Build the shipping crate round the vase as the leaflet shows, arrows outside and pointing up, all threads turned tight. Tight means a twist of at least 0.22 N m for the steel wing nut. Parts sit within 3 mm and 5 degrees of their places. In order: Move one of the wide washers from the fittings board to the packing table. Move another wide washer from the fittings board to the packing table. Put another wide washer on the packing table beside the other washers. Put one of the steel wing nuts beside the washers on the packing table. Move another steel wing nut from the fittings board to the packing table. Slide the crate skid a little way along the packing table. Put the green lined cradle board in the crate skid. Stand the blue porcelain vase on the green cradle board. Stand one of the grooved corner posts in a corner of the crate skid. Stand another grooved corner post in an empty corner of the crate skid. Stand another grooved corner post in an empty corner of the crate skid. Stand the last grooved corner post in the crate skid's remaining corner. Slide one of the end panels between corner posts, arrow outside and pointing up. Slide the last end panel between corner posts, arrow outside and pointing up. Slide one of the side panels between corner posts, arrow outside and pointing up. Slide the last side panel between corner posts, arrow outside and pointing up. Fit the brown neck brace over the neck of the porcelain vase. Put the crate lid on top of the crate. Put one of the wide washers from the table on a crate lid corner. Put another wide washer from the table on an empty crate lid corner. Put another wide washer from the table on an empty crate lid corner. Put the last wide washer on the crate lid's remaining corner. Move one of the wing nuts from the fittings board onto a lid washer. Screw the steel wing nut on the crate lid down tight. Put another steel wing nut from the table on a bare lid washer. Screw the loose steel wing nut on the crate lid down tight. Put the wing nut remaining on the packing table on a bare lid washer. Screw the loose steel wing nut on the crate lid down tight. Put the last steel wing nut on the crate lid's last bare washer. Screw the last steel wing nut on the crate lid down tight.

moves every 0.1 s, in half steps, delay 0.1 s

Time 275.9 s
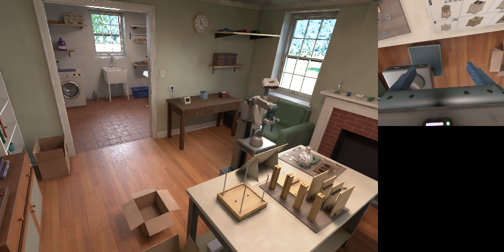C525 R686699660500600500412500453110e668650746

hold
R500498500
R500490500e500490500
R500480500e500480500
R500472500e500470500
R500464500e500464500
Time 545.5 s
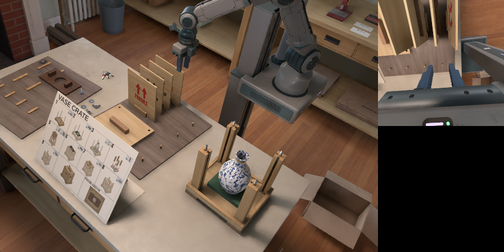C544 R516708546500600500567500574034e590604530

B450500502
B460500502
B475500501
hold
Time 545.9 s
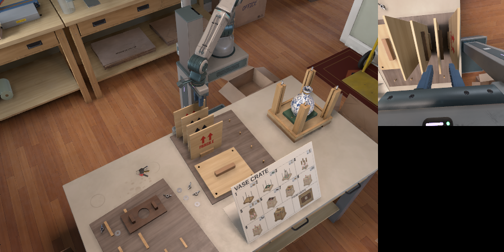C550 R499775511500600500453500588034e540670576

hold
hold
hold
hold
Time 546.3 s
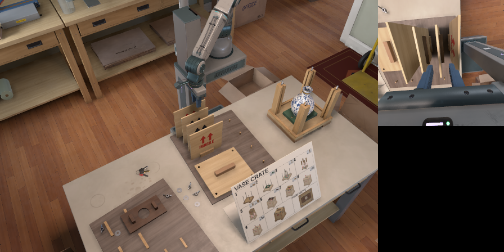C550 R498775510500600500453500588034e538670575

hold
R500512498
R499528494
R498550492
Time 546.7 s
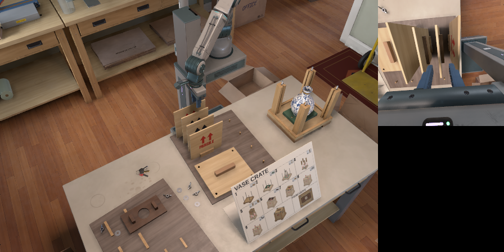C550 R498776510500600500453500588034e538671574

R498564492
R499566494
R497562497
R500556498
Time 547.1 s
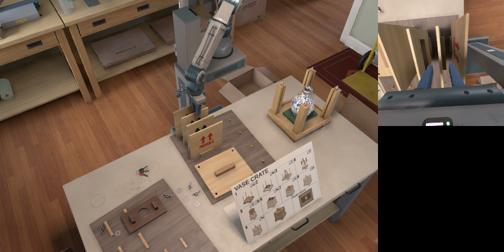C550 R497789509500600500453500588034e537678566

R500550500
R500536500
R502524500
R500510500
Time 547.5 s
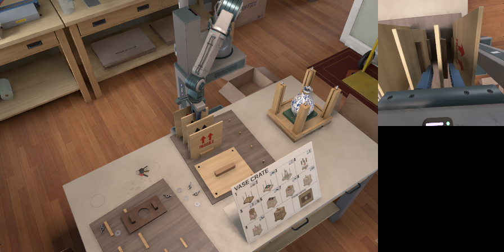C550 R497798509500600500453500588034e536681562

hold
hold
R500500500500500500466
hold
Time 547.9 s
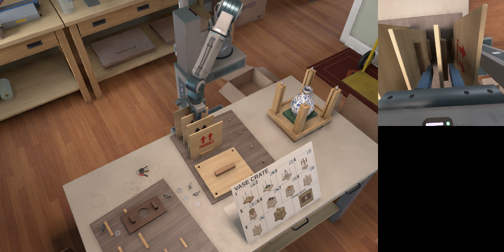C550 R497800509500600500453500588034e536682562

hold
hold
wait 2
R500486500
R500470500
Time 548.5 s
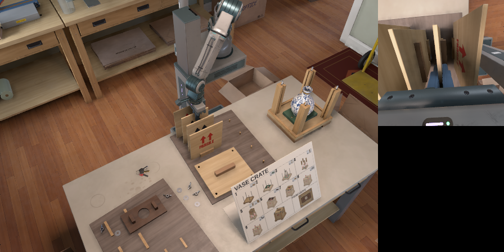C550 R497800508500600500453500588006e536681562

R500442500
R500418502
R502400501
R500394502
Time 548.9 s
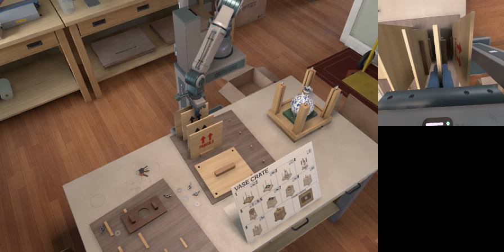C550 R497789508500600500453500588006e538677567

R500390500
R500388500
R500388502
R500388502
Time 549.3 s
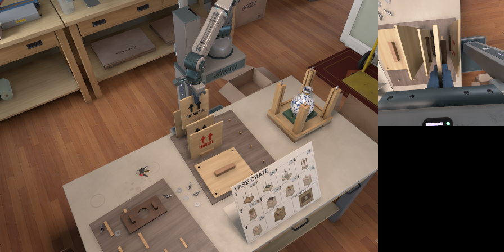C550 R497766508500600500453500588006e539669577

R500388502
R502390501
R511398503500498498500
R520410505500494498500
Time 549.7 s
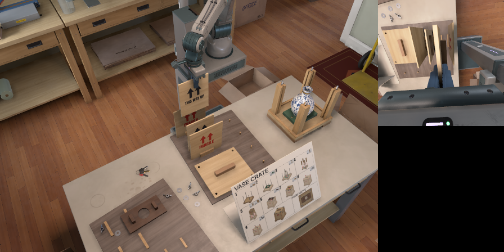C550 R498739509500600500453500588006e538663587

R535426510500488500500
R553442513500484500500
R573460519500478500500
R586476524500474500500
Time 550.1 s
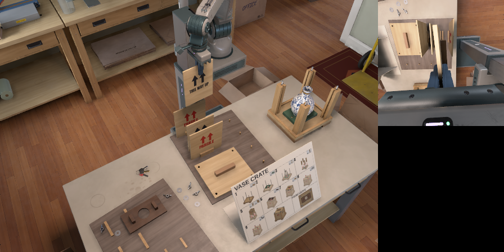C550 R505726510500600500446500584006e539660592

R598488527502470500500
R604496527502468500500
R608500528500468500500
R608500528500468500500
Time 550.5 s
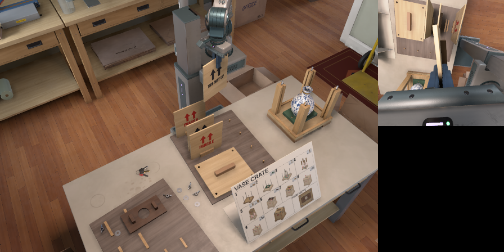C550 R525722516500600500430500571006e541657602

R606498529500468500500
R606500527500468500500
R606500529500466500500
R609500530502466500500
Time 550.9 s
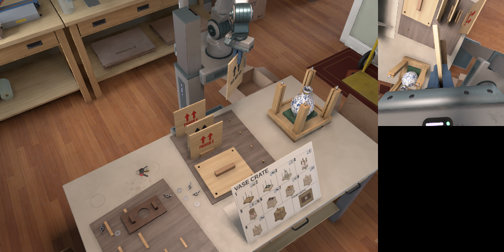C550 R547722521500600500415500553006e542655610

R608498528500466500500
R608500528500468500500
R609500530500468498500
R611500530500468498500e519504495
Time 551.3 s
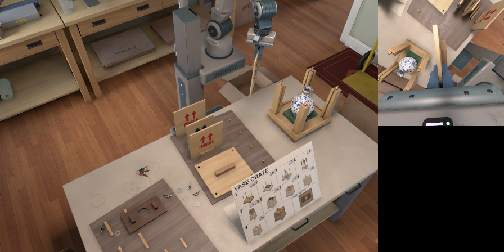C550 R570723527499600500405499530006e545655612

R610498528500466500500
R608498526500466500500
R611500530500466500500
R609500532500468500500
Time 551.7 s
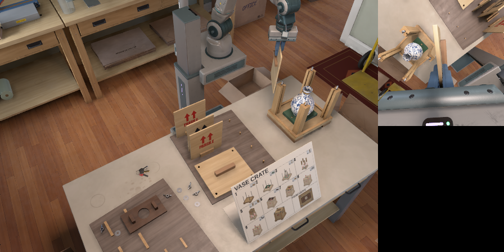C550 R594722533500600500400500506006e551656611

R609500530500468500500
R608500528500466500500
R610500528500466500500
R609500530500468500500
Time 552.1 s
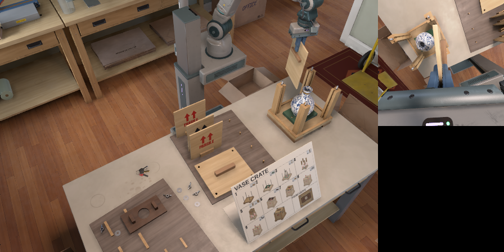C550 R617723539499600500402499482006e561659608

R604504529500468500500
R599510526500470498500
R586520522500474498500
R568528518500480500500
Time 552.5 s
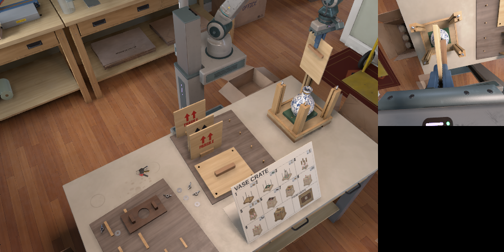C550 R639724545499600500408499460006e573666604

R542528512500488500500
R520524507500494498500
R503514503
R498504500
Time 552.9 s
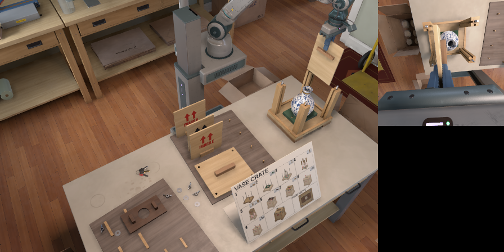C550 R649730548500600500413499451006e580670603

hold
hold
R509498504
R519498510
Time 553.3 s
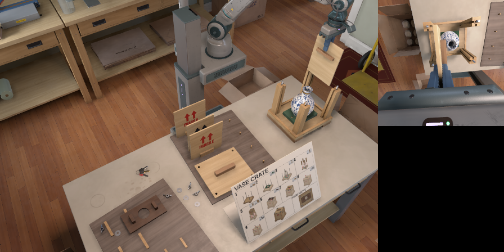C550 R649730548500600500413500450006e579670603

R538502519
R548506525
R543516522
R528524514
